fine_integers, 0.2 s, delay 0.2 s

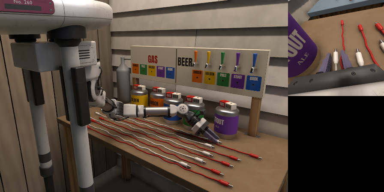R 786 -298 19, 14 -83 -54, -99 -17 1, 31. Base. Camera -216 -724 539, 71 65 -27, 67 -74 -1
78598,-29812,1902,17783,-14866,9558,3076,0,0,0

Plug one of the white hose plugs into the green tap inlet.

78416,-31073,1719,18004,-15110,9391,0,16,-35,-17
